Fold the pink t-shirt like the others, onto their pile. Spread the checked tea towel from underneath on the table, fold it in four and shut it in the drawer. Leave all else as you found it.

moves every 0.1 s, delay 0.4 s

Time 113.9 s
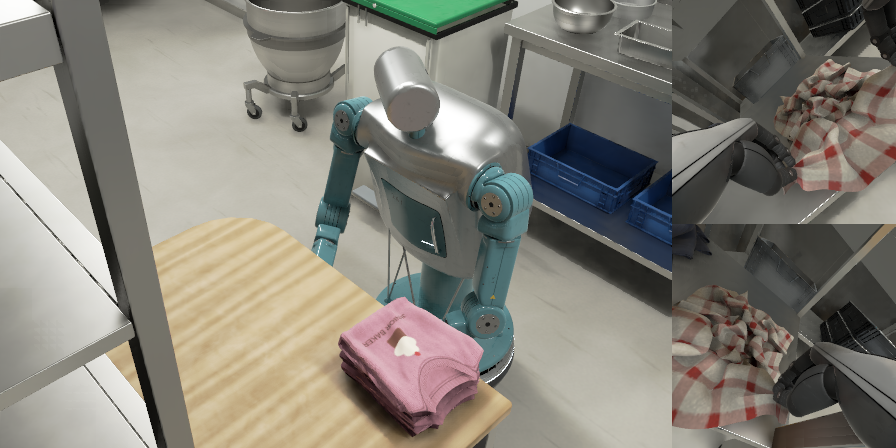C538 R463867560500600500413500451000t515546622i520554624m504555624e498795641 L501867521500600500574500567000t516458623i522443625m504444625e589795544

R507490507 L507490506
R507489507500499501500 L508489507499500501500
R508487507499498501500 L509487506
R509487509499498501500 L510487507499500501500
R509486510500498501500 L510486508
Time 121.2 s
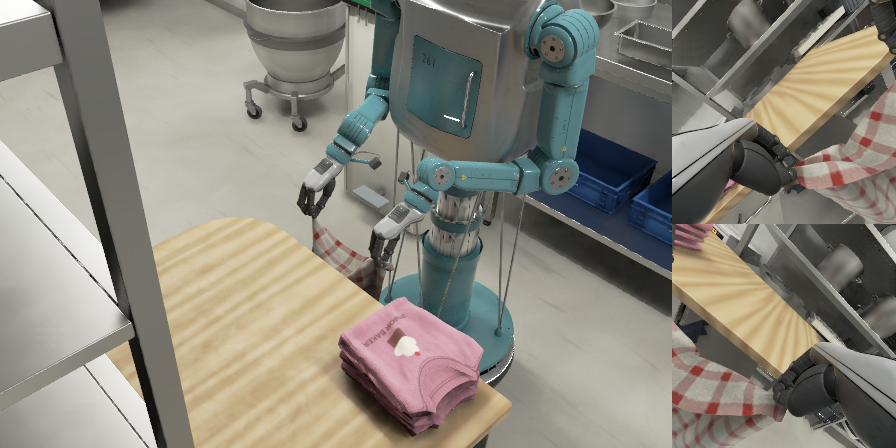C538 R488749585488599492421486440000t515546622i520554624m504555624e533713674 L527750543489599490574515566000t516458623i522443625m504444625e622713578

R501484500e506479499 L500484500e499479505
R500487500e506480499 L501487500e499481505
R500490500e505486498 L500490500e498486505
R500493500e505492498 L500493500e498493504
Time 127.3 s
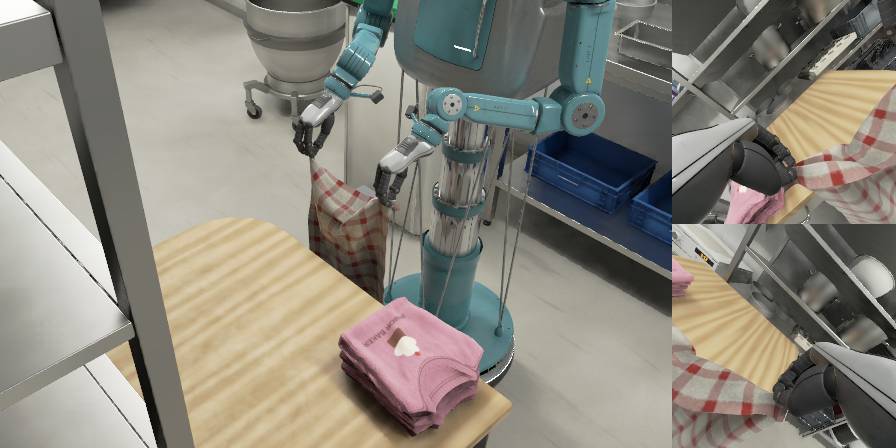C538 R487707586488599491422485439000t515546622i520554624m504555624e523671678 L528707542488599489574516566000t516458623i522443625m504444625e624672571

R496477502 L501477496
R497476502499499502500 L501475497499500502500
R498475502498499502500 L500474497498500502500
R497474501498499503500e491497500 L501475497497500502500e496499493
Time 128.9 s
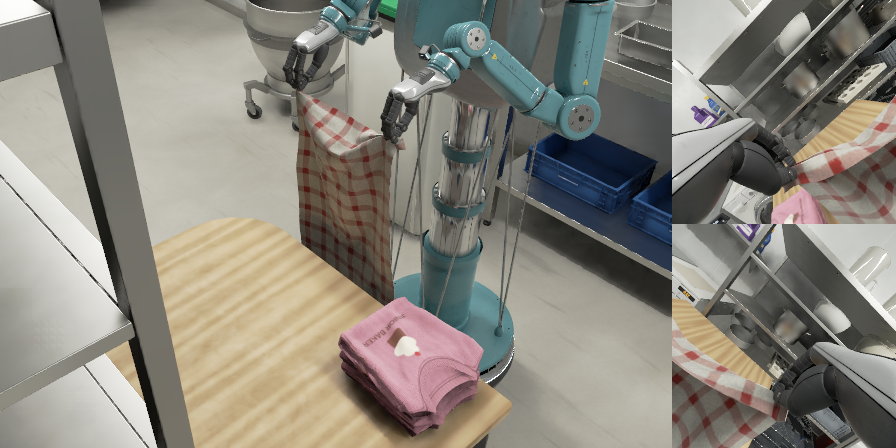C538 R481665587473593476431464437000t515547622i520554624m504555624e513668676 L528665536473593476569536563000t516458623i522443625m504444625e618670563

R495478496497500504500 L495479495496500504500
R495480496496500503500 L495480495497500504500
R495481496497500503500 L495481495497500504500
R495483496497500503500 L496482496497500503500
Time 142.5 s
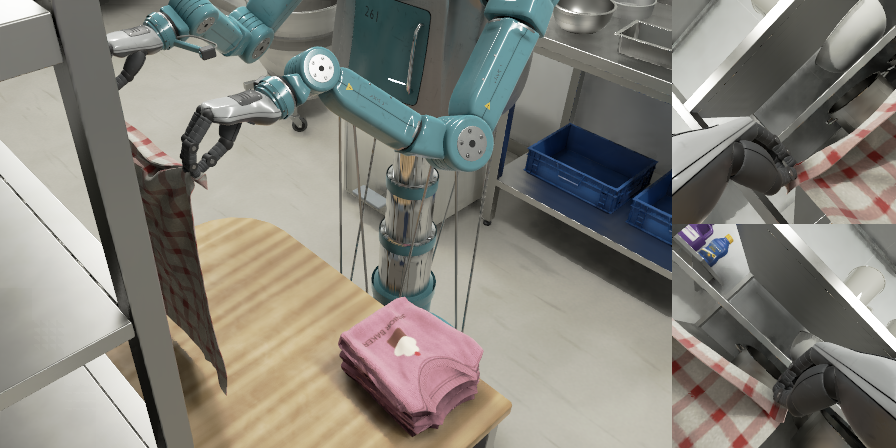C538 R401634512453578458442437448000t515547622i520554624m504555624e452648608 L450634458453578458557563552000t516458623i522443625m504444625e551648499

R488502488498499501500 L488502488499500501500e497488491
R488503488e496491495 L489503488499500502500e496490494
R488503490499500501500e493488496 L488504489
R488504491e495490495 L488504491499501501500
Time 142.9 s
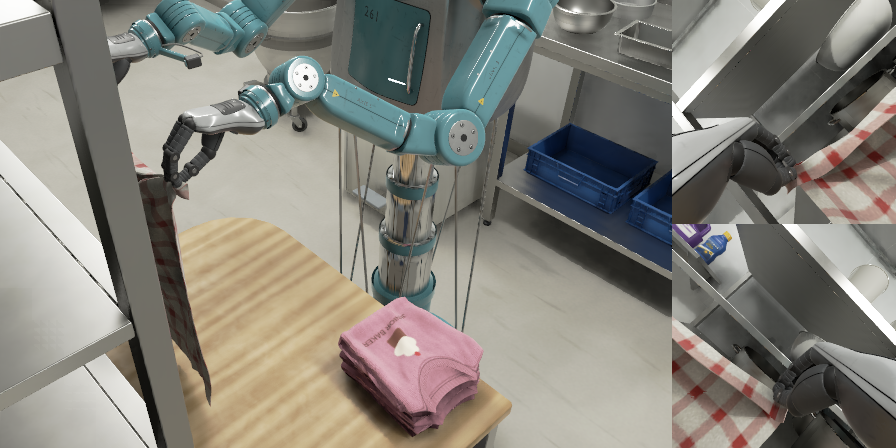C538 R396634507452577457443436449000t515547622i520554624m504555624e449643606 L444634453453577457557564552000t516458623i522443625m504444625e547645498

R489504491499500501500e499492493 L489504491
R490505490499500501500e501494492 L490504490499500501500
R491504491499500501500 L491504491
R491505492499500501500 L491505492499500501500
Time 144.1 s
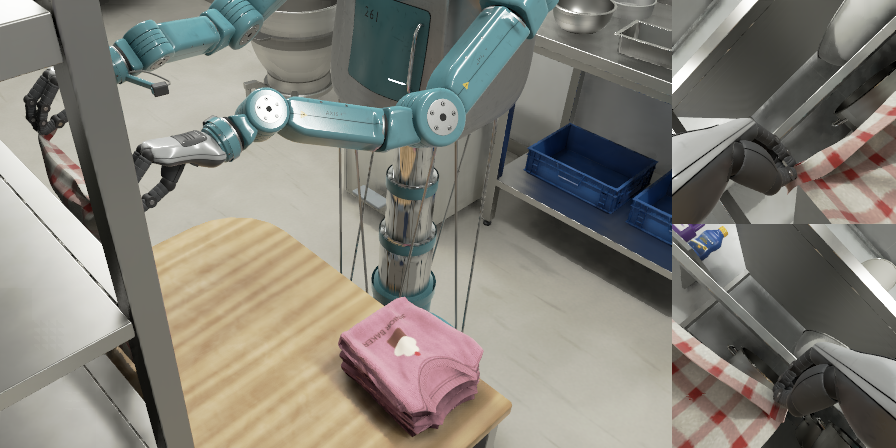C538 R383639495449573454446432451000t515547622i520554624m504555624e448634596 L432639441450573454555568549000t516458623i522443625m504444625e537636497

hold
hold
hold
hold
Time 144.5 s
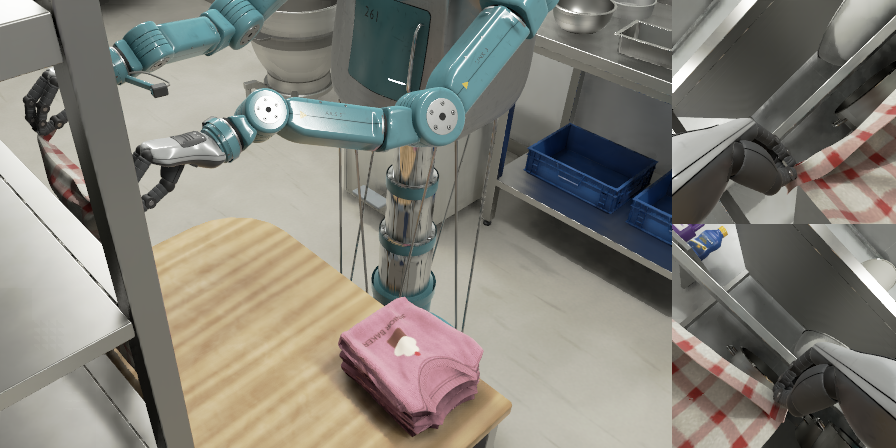C538 R383639495449573454446432451000t515547622i520554624m504555624e448634596 L432639441450573454554568549000t516458623i522443625m504444625e537635498

hold
hold
hold
hold
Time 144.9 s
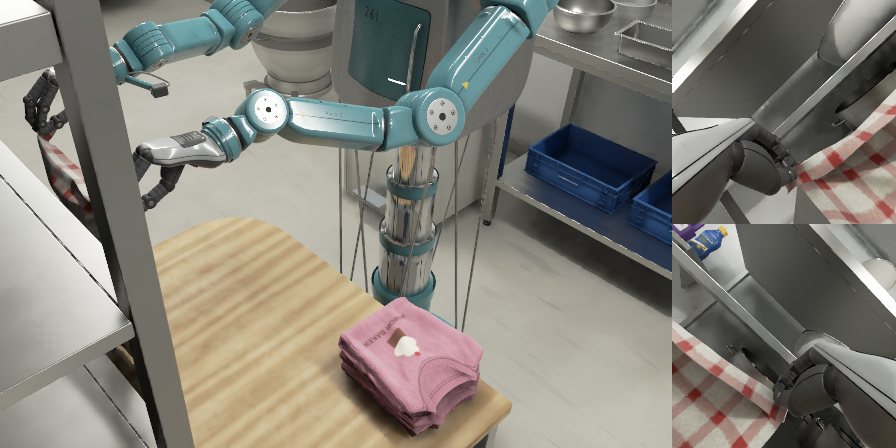C538 R383639495449573454446432451000t515547622i520554624m504555624e448634596 L432639441449573454555568549000t516458623i522443625m504444625e537635498

hold
hold
hold
hold
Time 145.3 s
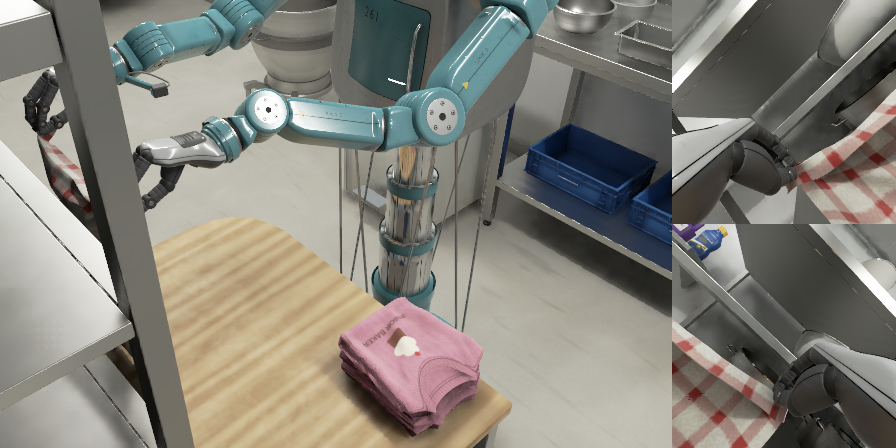C538 R383639496449573454446432451000t515547622i520554624m504555624e448634596 L432639441450573454555568549000t516458623i522443625m504444625e537635498

hold
hold
hold
hold
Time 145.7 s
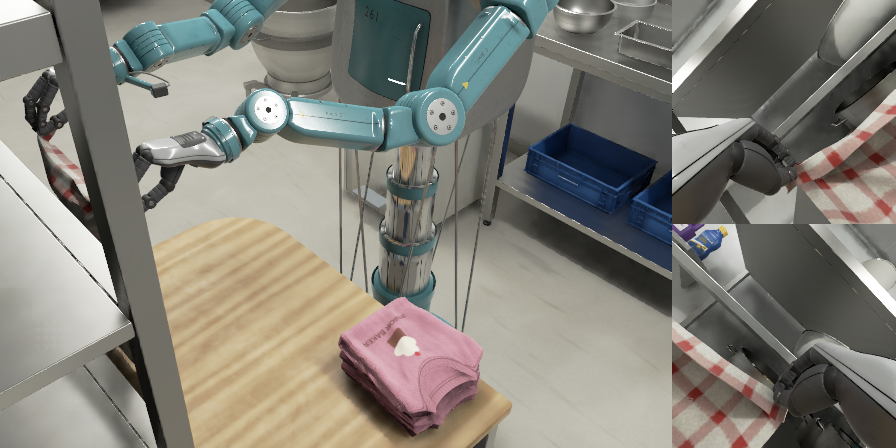C538 R383639496449573454446432451000t515547622i520554624m504555624e448634596 L432639441450573454555568549000t516458623i522443625m504444625e537635498

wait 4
R500506500501500500500 L500506500
R500512501501500499500 L501513501
R501515502 L501516501501500500500
R501516502 L502516502
R502517503501500499500 L503517503501500499500
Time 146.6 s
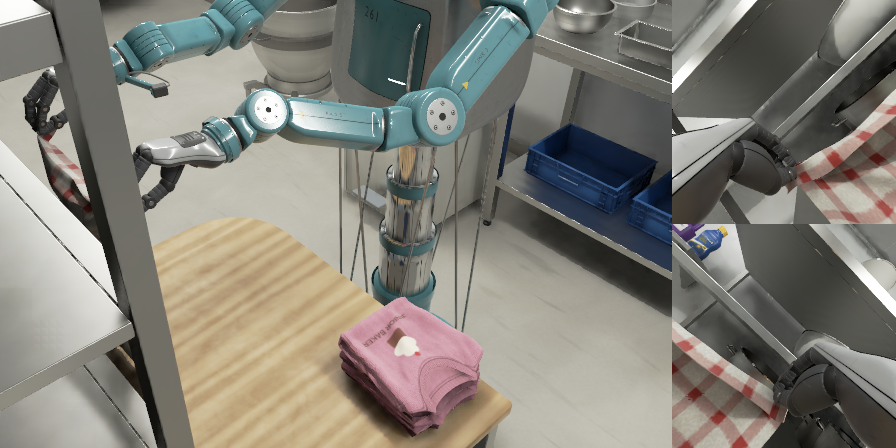C538 R383639495449573454446432451000t515547622i520554624m504555624e448634596 L432639441450573454555568549000t516458623i522443625m504444625e537635498

R503517503502500499500 L504517503501500498500
R505516504502500498500 L504516504502500498500
R506517505502500498500 L506517505502500498500
R507517507502500498500 L508517507502500498500
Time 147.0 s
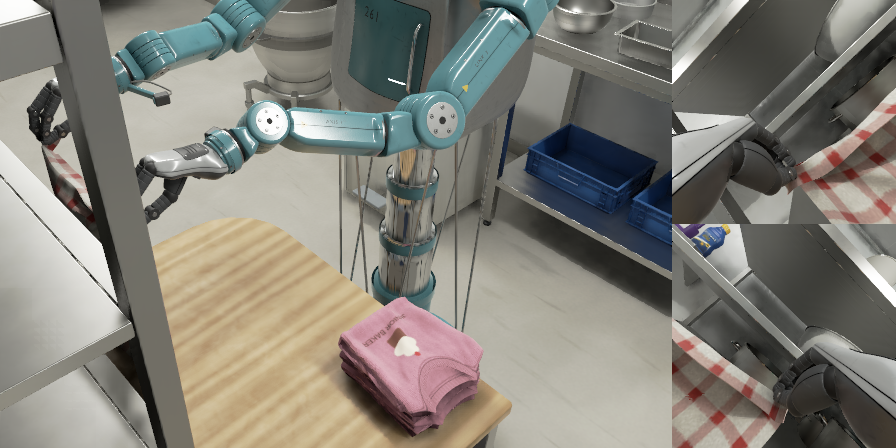C538 R383645496450574455445433451000t515547622i520554624m504555624e449636596 L432645442450574455555568550000t516458623i522443625m504444625e538638499

R509517509502500497500 L510517508502500497500
R511517510503500497500 L511517510502500497500
R512518511503500497500 L512518511503500497500
R514518512503500497500 L513518512503500497500
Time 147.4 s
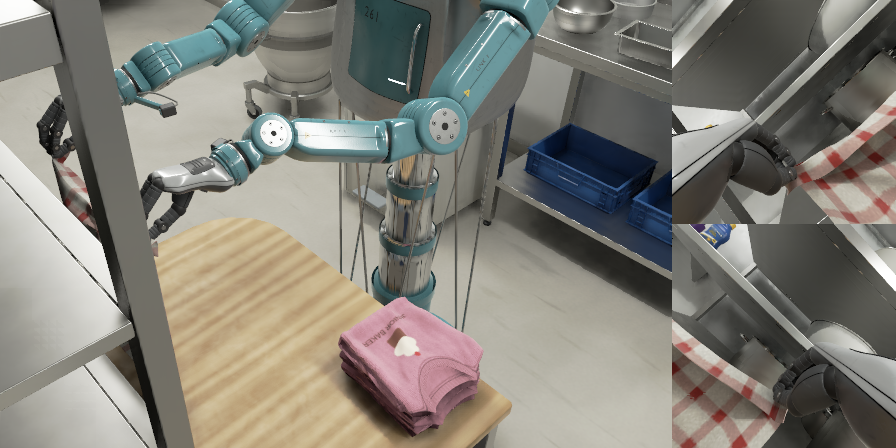C538 R385652498452576457444435449000t515547622i520554624m504555624e451640598 L434652444452576457556565551000t516458623i522443625m504444625e540641500

R514518513503500497500e502511515 L514518512503500497500
R514518513503500497500e502511515 L514518513503500497500
R515519513503500497500e504511514 L514519513503500497500
R514520513503500497500 L514520513503500496500
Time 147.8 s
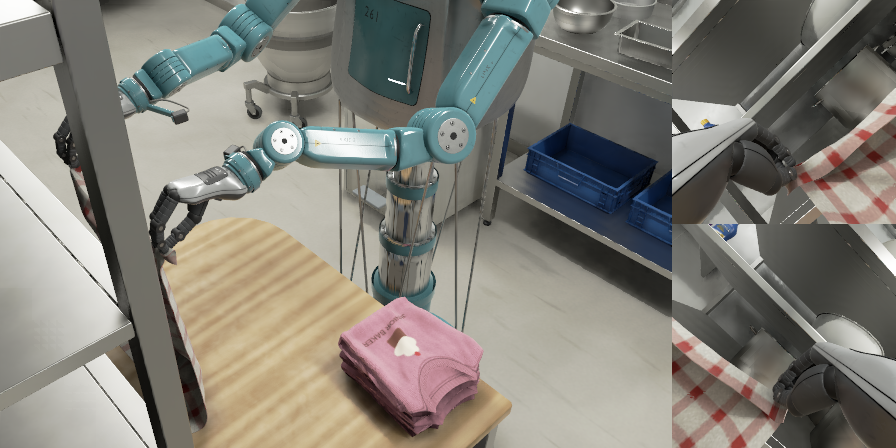C538 R390660502455580460441440446000t515547622i520554624m504555624e452645602 L439660448455579459559561553000t516458623i522443625m504444625e544646502

R514519512503500496500 L514520513503500496500e514509502
R514520512503500496500 L514520513503500497500t502478490e514509502
R514520513503500496500 L514520512503500497500
R514520513503500496500 L514520513503500496500
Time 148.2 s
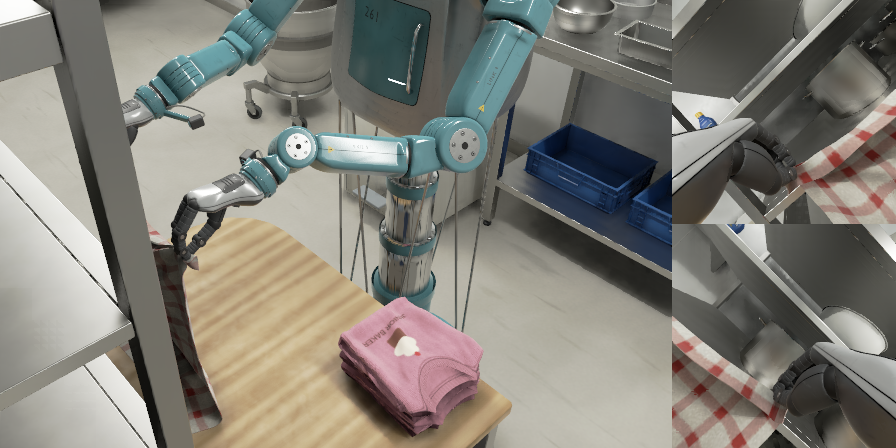C538 R396668508459583463438444444000t515547622i520554624m504555624e454650608 L445668454458583463561556556000t516458623i522443625m504444625e550652503

R514520513503500497500 L514520513504500496500
R514521513504500497500 L515521513504500496500
R515521513504500496500 L515521513503500496500
R515521514504500496500 L515521514503500496500
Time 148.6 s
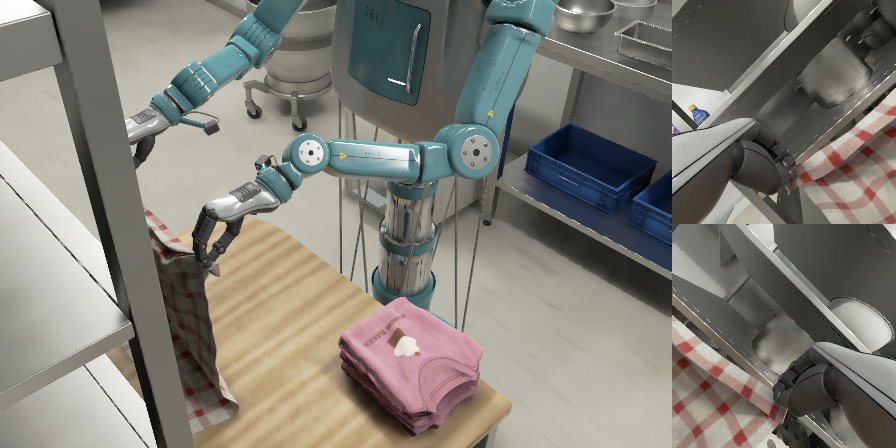C538 R402676513463587467436450442000t515547622i520554624m504555624e456654614 L451677459462586466564550558000t516458623i522443625m504444625e556656505

R515521514503500496500 L515520514503500496500
R516521514503500496500 L515521514504500496500
R515519513503500496500 L514520513504500496500
R509512508 L509512508
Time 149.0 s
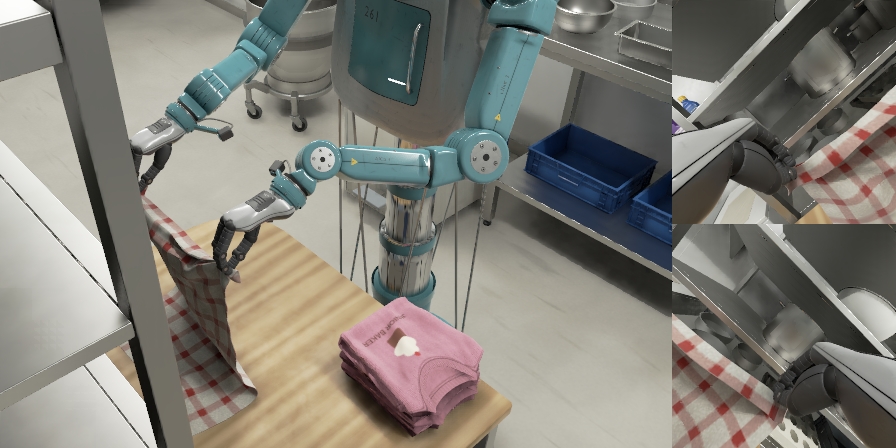C538 R409685519468590471433457440000t515547622i520554624m504555624e459658619 L458686465468590471567544561000t516458623i522443625m504444625e561660508

R503504503501500499500
hold
hold
hold
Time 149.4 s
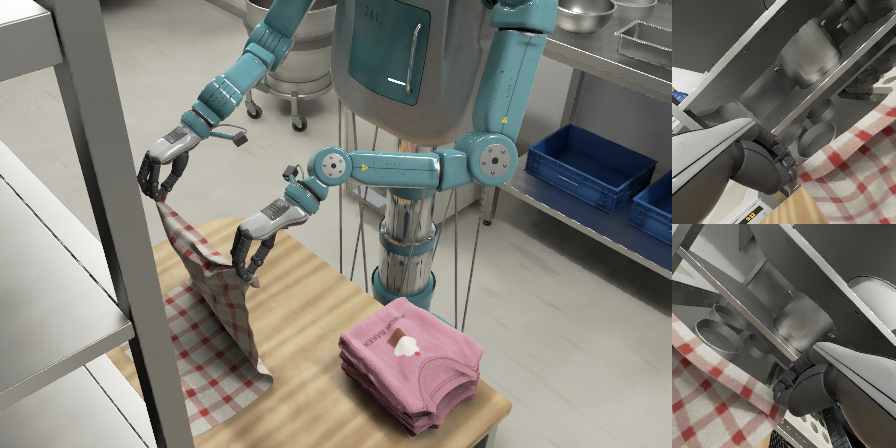C538 R415694525473593475431463438000t515547622i520554624m504555624e462661624 L464695471473593476569536563000t516457623i522443625m504444625e566663511

R506509506502500499500 L507509506501500498500
R512517512503500497500e503503510 L513518512503500497500
R516521514503500496500 L516521514503500496500
R516520514503500496500 L516520514503500496500
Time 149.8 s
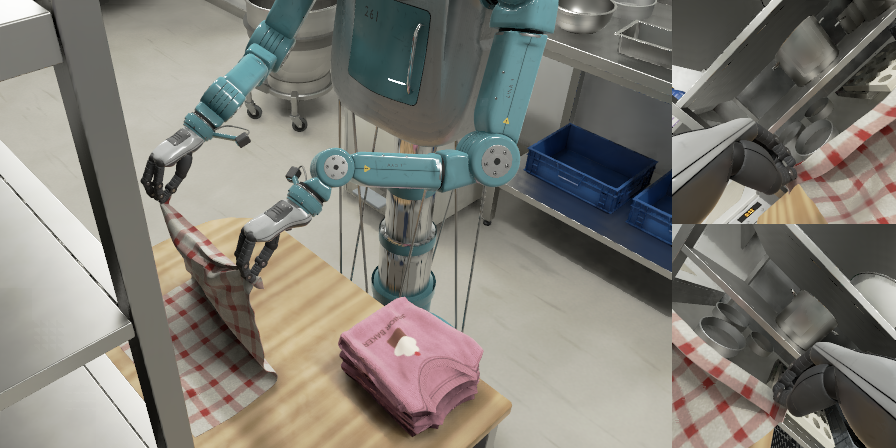C538 R416695526474593476431464437000t515547622i520554624m504555624e463662624 L465695472473593476569536563000t516457623i522443625m504444625e567663511

R516521514504500496500 L515520514504500496500
R515520514504500496500 L515520514504500497500e512503504
R515520513503500496500 L515520514504500497500
R515520514503500496500 L515520514503500496500
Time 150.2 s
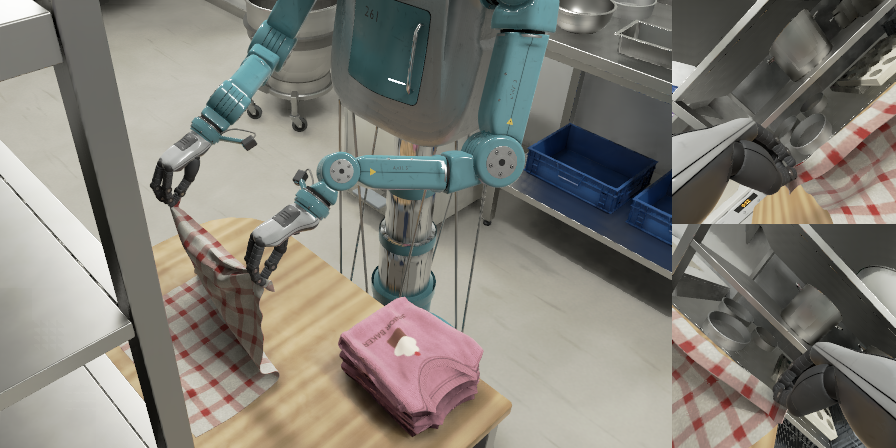C538 R420701530477595479429469436000t515547622i520554624m504555624e464663628 L470701476477595479570531564000t516457623i522443625m504444625e570665513

R515519514504500497500 L515520514503500496500
R515519514504500497500 L515519513503500496500i497516493
R515519513503500496500 L515519513503500496500
R514519513503500496500 L515519513504500496500
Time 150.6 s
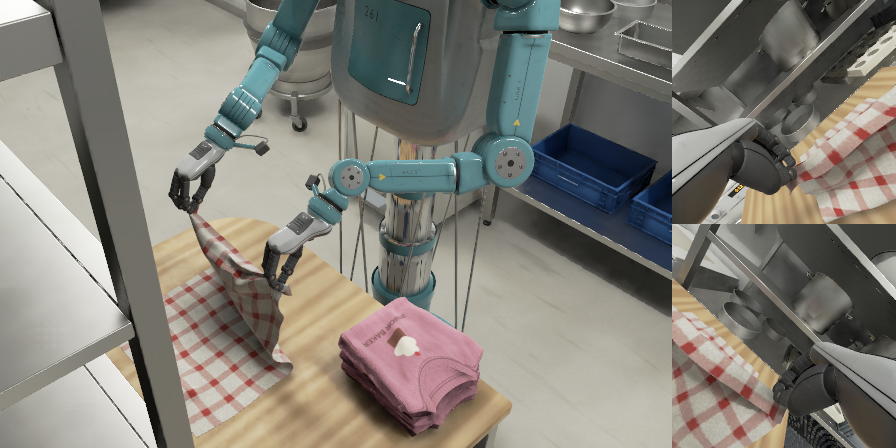C538 R427710536483597484428476435000t515547622i520554624m504555624e468665632 L476710482482597484572524565000t516457623i522443625m504444625e575666515

R514519513503500496500 L514518513504500496500i500517493
R514518512503500497500 L514518513503500497500
R514517512503500497500e504502507 L513518513503500497500
R514517512503500497500e503501507 L514518512503500497500
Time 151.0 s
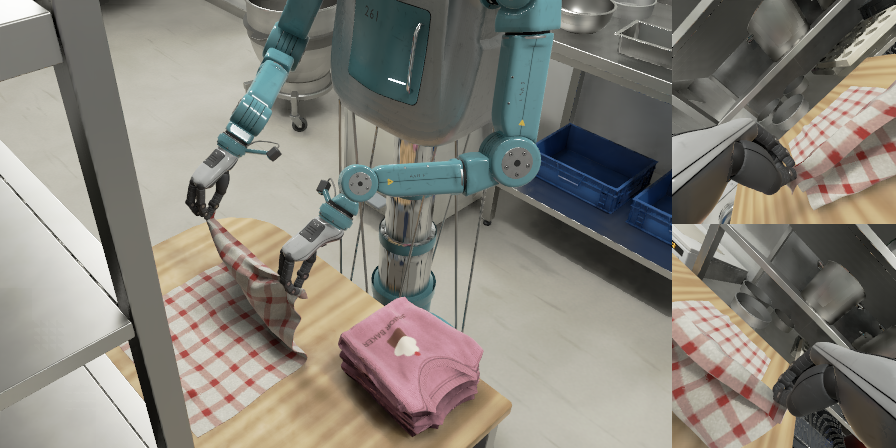C538 R434718542488599489427483434000t515547622i520554624m504555624e471667636 L483719488487599488573517566000t515457623i520443625m504444625e579668519

R513517512503500497500 L513516512503500497500
R513516512503500497500 L513516512503500497500
R513515511503500496500 L512515512503500497500
R513515511503500496500 L512515511503500496500
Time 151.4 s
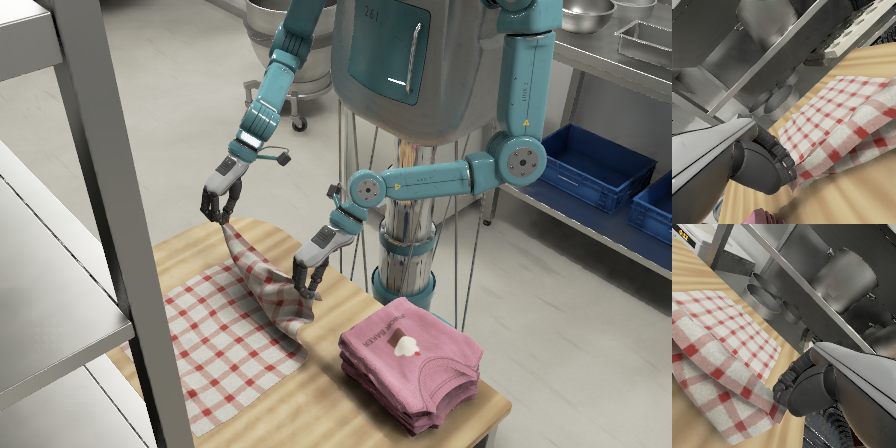C538 R440726548492599493426490433000t515547622i520554624m504555624e474668639 L489726494492599493574510567000t516458623i521443625m504445625e583669521

R511514511503500497500 L512514511503500496500
R511513511503500497500 L511513510502500497500
R511513510503500497500 L511513510502500497500e505500501
R511512509502500497500 L511512510503500497500
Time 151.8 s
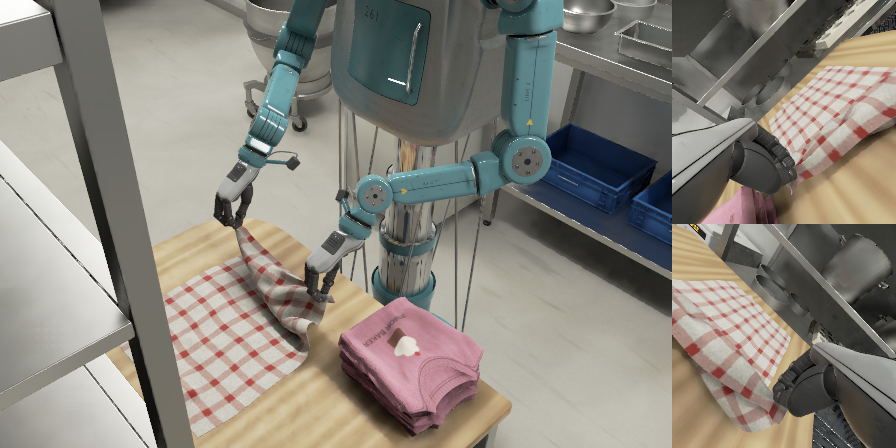C538 R446733553497600498426496433000t515547622i520554624m504555624e476668641 L495733499497600498574504567000t516458623i521443625m504445625e586670524

R510511509502500497500 L510511508503500497500
R510511509503500498500 L509511509502500498500
R509510508503500498500 L509510508502500498500
R508509507502500498500 L508509507502500498500
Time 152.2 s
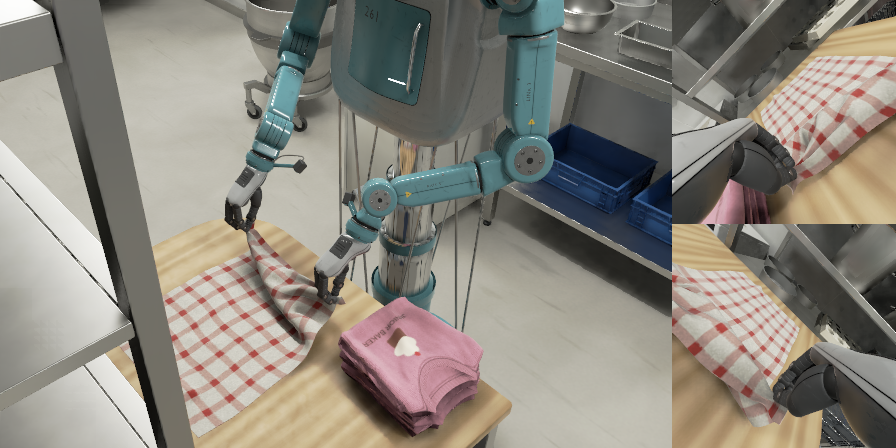C538 R451739558502600502426503433000t515547622i520554624m504555624e478669643 L500739504502600501574498567000t516458623i521443625m504445625e588670526

R505505504 L505505504
L501502502
R500500500
hold
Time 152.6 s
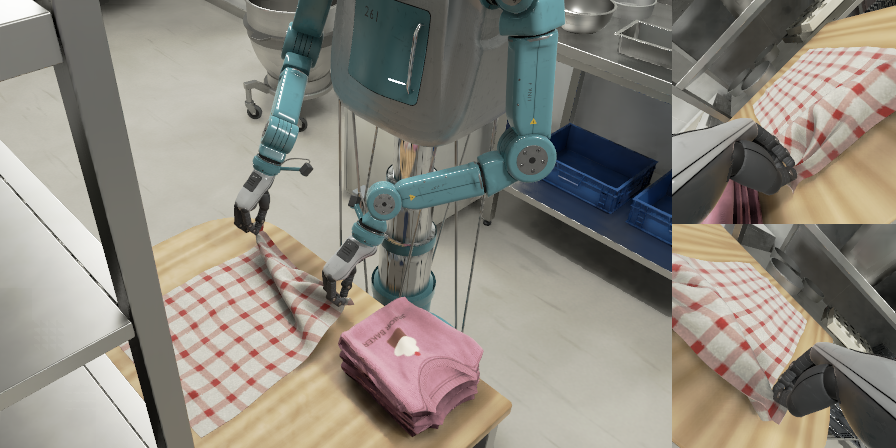C538 R455743562505600505426508433000t515547622i520554624m504555624e480669644 L504744507505600505574493567000t516458623i521443625m504445625e589670527

hold
R501498500500500499500 L502497500501500499500
R502496501501500498500 L503495501502500498500
R503495501502500498500 L504494501502500498500
R504495501502500498500 L505495501502500498500
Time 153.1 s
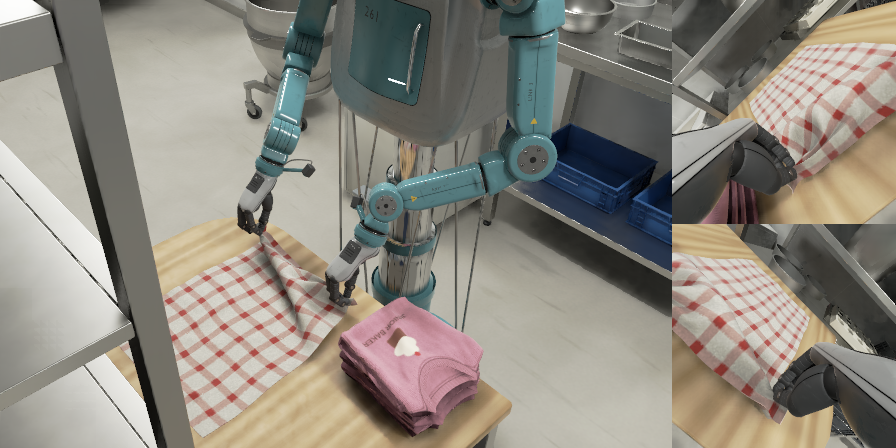C538 R457745563506600506426509433000t515547622i520554624m504555624e481670645 L505745509506600506574492567000t516458623i521443625m504445625e590670527

R505496501502500498500 L505495501502501498500
R505497501502500497500 L506497501502501497500
R506499502503500497500 L506499502502500497500
R506501502503500497500 L507501502503500496500
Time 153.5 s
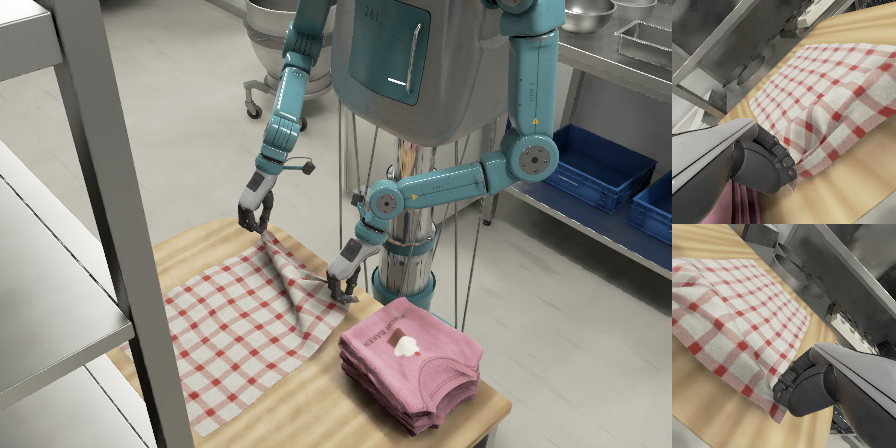C538 R458743563508599508426511433000t515547622i520554624m504555624e480669645 L506743509508599508574489567000t516458623i521443625m504445625e590670526

R507503503503500496500 L508503502503500496500
R507504503503500496500 L507504502503500497500
R505506502 L506506502503500497500
R503507502502500499500 L504507501
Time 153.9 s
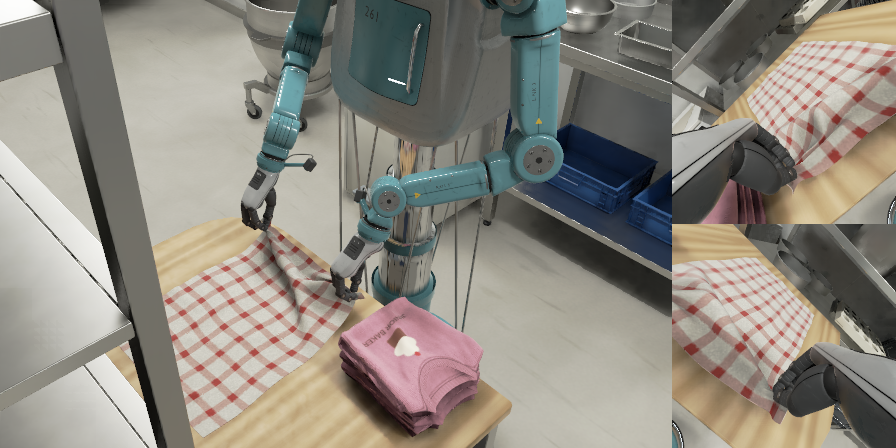C538 R460742564512599511427516434000t515547622i520554624m504555624e480669645 L509742510512599511573484566000t516458623i521443625m504445624e592670525

R502507502501500499500 L502507501501500499500
R501507501 L502507502
R501508502500500499500 L502507501
R501507501 L501508501
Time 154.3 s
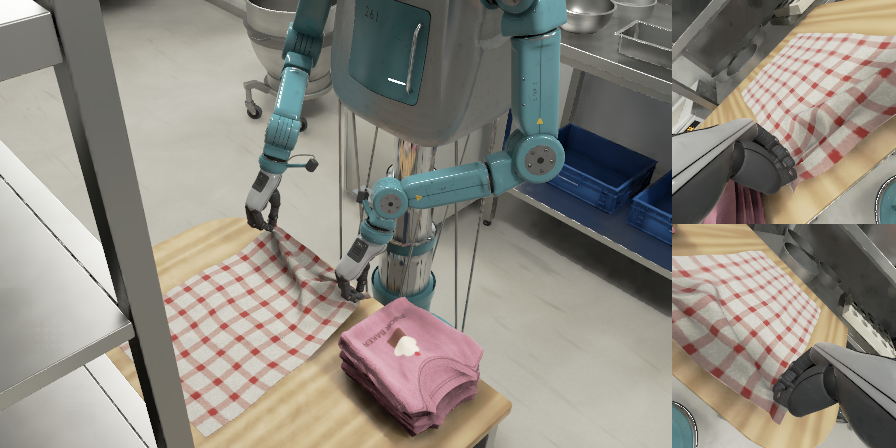C538 R463744565517598514428522435000t515547622i520554624m504555624e480670644 L512744511517597515573478565000t516458623i521443625m504445624e592669524

R501507500501500500500 L500507501
R500506500 L500506500501500499500
R500504500 L500504500
L500501500500500500500
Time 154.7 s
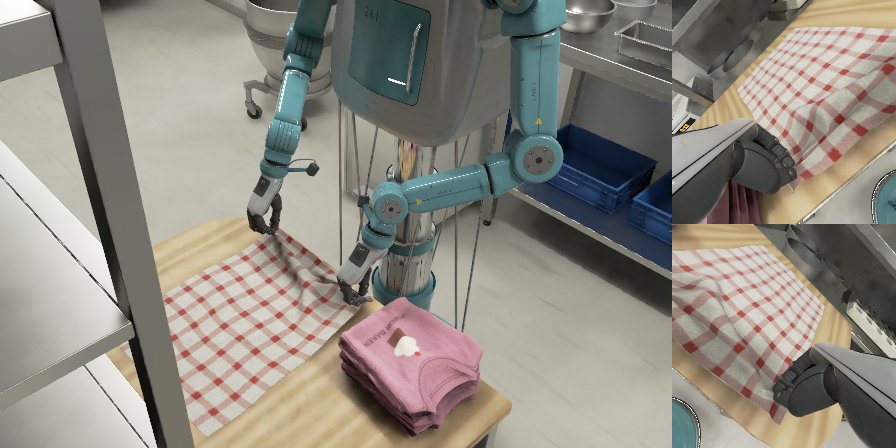C538 R464747566518597515428524435000t515547622i520554624m504555624e481670643 L513747511518597516572476565000t516458623i521443625m504445624e592669525

hold
hold
hold
R501502501499500501500 L501503501499500501500
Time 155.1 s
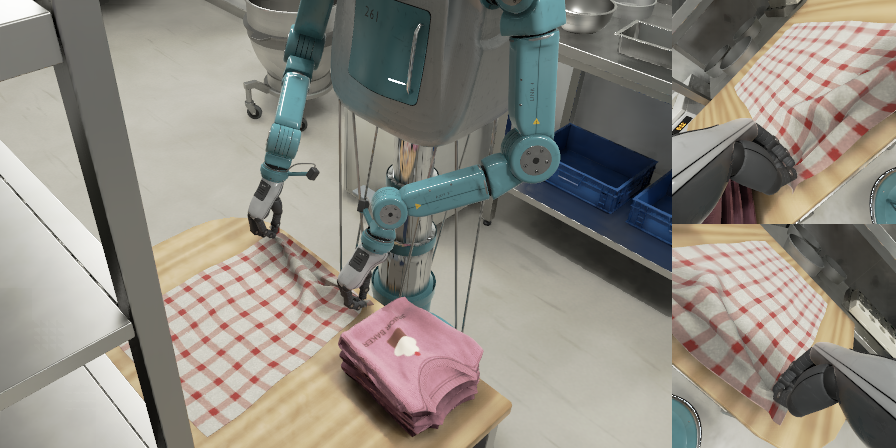C538 R464750566518597516428524435000t515547622i520554624m504555624e481670642 L513749511518597517572475565000t516458623i521443625m504445624e590670525

R502504502497500502500 L502505502498500503500
R503506504497500503500 L502506502497500504500
R504506504497500504500 L502506502496499504500
R504506503496500504500 L503507503496499504500
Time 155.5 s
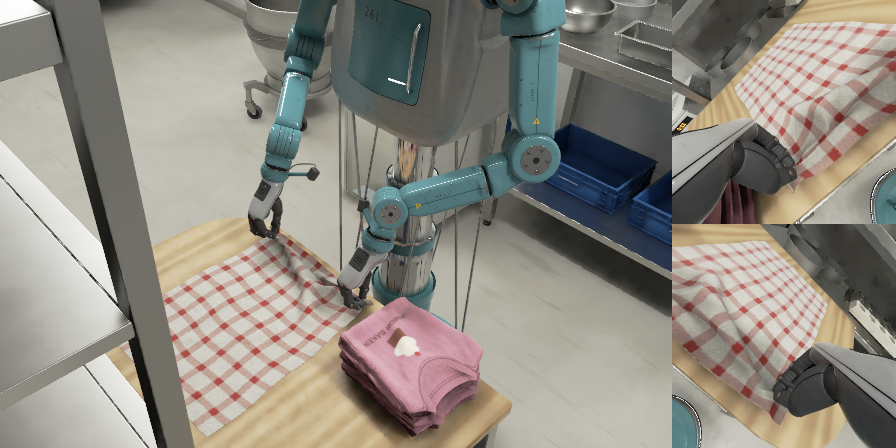C538 R464750566518597516428524435000t515547622i520554624m504555624e481670642 L513749511518597516572476565000t516458623i521443625m504445624e590670525

R503505503497500503500 L503506502497500503500
R502503502498500502500
L500501501
hold
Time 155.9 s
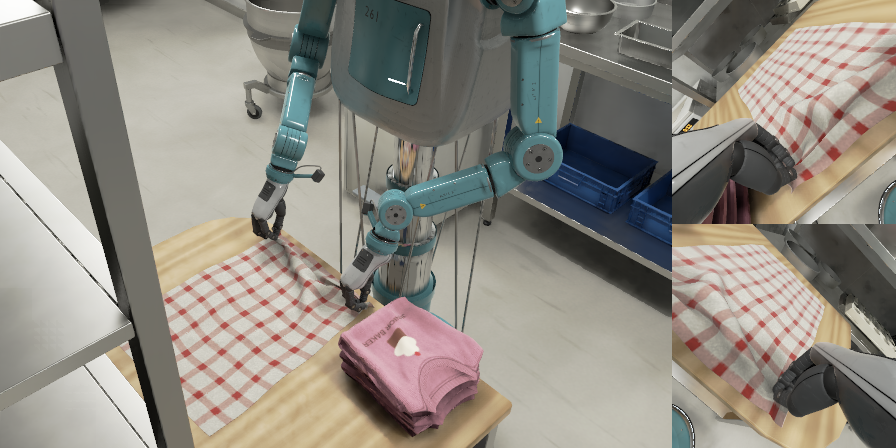C538 R465752567513598512427517434000t515547622i520554624m504555624e484670644 L514752512513599512573483566000t516458623i521443625m504445624e592670528

hold
Li499516493
Rt502509495i500492496m500498498 Lt501487494i499510496m500502498
Rt501491501i501505500m500507500 Lt500504499i500497499m500493500
Rt500479503i501511501m500513501 Lt499517502i500489501m500487501
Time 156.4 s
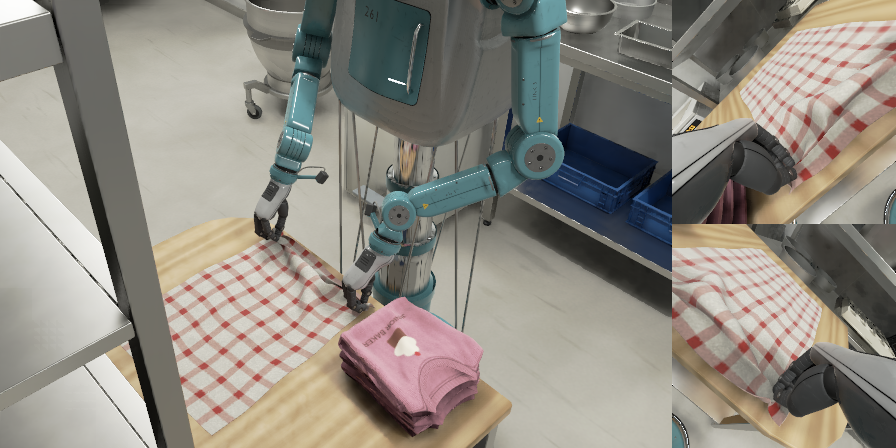C538 R466753567511599509427514433000t515547622i520554624m504555624e486671646 L514753513511599510573486566000t516458623i521443625m504445624e593670530

Rt500476503i500513501m500515501 Lt499519502i501487501m500486501
Rt500484502i500512501m500509501 Lm500491501
Lt500507500
Lt500502500i500499500
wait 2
